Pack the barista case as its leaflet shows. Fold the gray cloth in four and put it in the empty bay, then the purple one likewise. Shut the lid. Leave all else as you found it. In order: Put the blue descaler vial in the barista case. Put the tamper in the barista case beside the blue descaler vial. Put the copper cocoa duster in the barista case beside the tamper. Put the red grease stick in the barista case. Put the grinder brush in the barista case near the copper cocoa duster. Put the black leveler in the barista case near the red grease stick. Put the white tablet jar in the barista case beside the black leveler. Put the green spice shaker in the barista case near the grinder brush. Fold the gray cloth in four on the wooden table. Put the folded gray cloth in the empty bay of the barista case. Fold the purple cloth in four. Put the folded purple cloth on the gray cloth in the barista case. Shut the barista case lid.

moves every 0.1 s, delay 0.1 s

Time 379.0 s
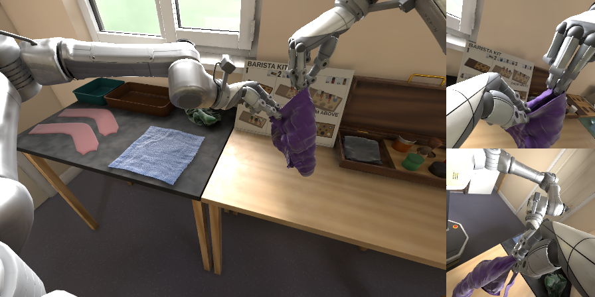C542 R545548361500600500401500487000t517544635i526554636m508551636r489547560e608541303 L533567361581553475470500404000t517455635i528447635m504448636r489454560e400530337 E517541

Rt503527489 Lt503473489
Rt503527489 Lt503473489
R500499498500501500500t503526489 L500498498t503473489
R501500498500502501500t503526489 Lt503473489
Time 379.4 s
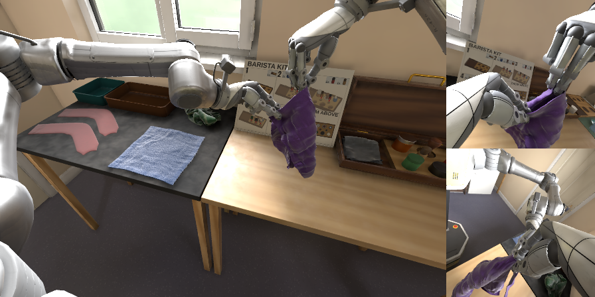C542 R545548361500600500401500487000t517544635i526554636m508551636r489547560e608541303 L533567361581553475470500404000t518455635i528447635m504448636r489454560e400530337 E517541

R501500498499504501500t503526489 L500497498501500502500t503473489
R502500498498506501500t503527489 L500496498501499503500t503473489
R502501498497509501500t503527489 L499495498501499504500t503473489
R503502497497512501500t503527489 L498494498501499505500t503473489
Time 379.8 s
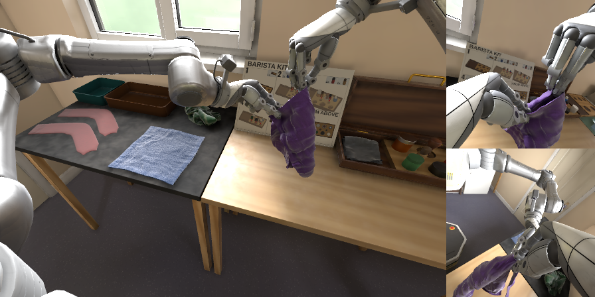C542 R545548360499600499400499493000t517544635i526554636m508551636r489547560e609542303 L533566361580555475471500404000t517455635i528447635m504448636r489454560e400529337 E517541

R503502497496514501500t503526489 L498492498502499506500t503473489
R503502497496515502500t503526489e511502493 L498492498502498507500t503473489e506485499
R504502497496516502500t503526489 L497491498502498508500t503473489
R504503497495516502500t503526489 L497489498503498509500t503473489
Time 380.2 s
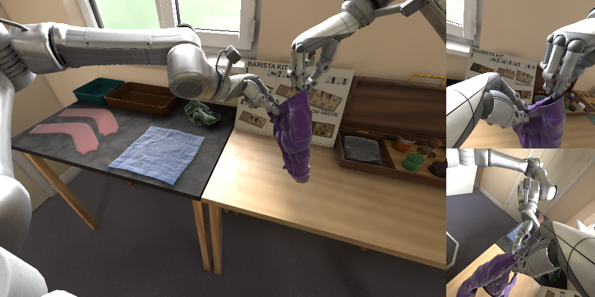C542 R546549360497600493401498512000t517544635i526554636m508552636r489547560e613543300 L532564361576561478473499404000t517455636i528447635m504448636r489454560e401523336 E517541

R503503497495516502500t503527489 L496488498503498510500t503473489
R503503497495516501500t503527489 L496489499503498511500t503473489
R503502497496516501500t503526489 L496488499503498511500t503473489
R503502497496516502500t503526489 L496488498503498511500t503473489
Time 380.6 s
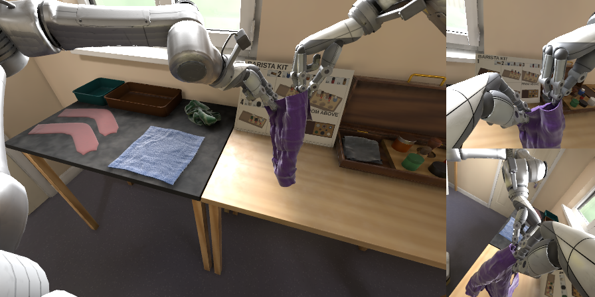C542 R547551359492599487407498536000t517544635i526554636m508552636r489547560e618544296 L529560361567572483476500403000t517455636i528447635m504448636r489454560e403517335 E517541

R503503497496516502500t503526489 L496487498502498511500t503473489
R503503497495516502500t503526489 L497487498502498511500t503473489
R503502498495516503500t503527489 L498488498503498510500t503473489
R502502498496516503500t503526489 L499488498503499510500t503473489
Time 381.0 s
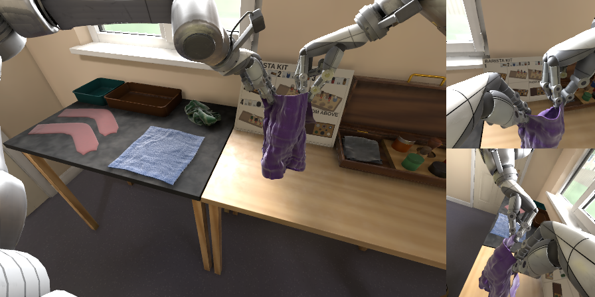C542 R548552358486598483418499557000t517544635i526554636m508551636r489547560e623545293 L527555361555582487479499402000t517455636i528447635m504448636r489454560e407510334 E517541

R501502498496515505500t503526489 L499487498502499511500t503473489
R501502498496515506500t503527489 L499487498502499511500t503473489
R500502498496515507500t503527489 L500488498502499511500t503473489
R500502499497514507500t503527489 L500488499502499511500t503473489
